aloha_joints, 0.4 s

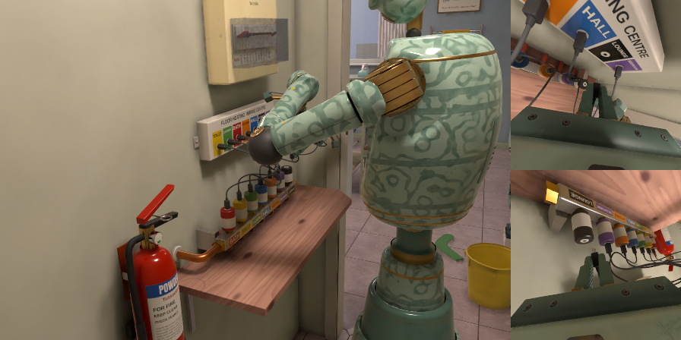R joints 36 65 -57 123 62 -38 21, 446 -184 195, 54 58 -61, -72 69 1, 12. L joints 65 15 -68 118 66 -99 -46, 443 -72 320, 55 -49 -68, 7 -78 62, 12. Torso joints 428. Base. Camera -127 1197 615, 45 -84 -31, -89 -46 -4
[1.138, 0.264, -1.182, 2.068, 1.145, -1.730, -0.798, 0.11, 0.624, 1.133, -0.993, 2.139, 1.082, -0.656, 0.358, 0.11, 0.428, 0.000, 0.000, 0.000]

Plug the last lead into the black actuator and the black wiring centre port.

[1.114, 0.288, -1.172, 2.007, 1.016, -1.568, -0.949, 0.00, 0.642, 1.088, -0.999, 2.059, 1.097, -0.621, 0.310, 0.00, 0.428, 0.000, 0.000, 0.000]
